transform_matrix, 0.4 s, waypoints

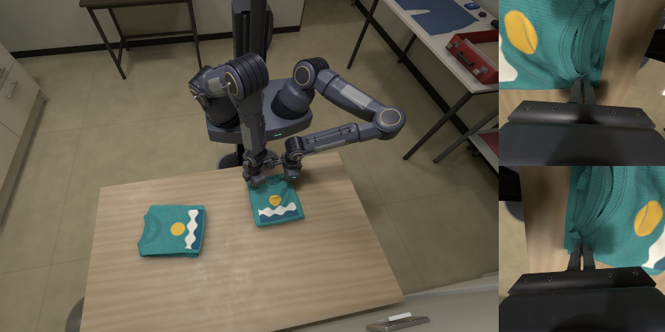R 336 -73 31, 0 0 -100, 95 30 0, 5. L 334 76 31, 0 0 -100, -100 1 0, 4. Base. Camera 811 -194 969, -51 11 -85, 19 98 1
right matrix: -0.303 0.953 0.004 0.336 0.953 0.303 -0.001 -0.073 -0.002 0.003 -1.000 0.031; gripper: 0.005
left matrix: -0.007 -1.000 -0.003 0.334 -1.000 0.007 0.004 0.076 -0.003 0.003 -1.000 0.031; gripper: 0.004
base: 0.000 0.000 0.000

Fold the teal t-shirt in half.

right matrix: -0.270 0.963 0.002 0.325 0.963 0.270 -0.002 -0.074 -0.002 0.002 -1.000 0.030; gripper: 0.045
left matrix: -0.007 -1.000 0.004 0.323 -1.000 0.007 0.002 0.076 -0.002 -0.004 -1.000 0.029; gripper: 0.044
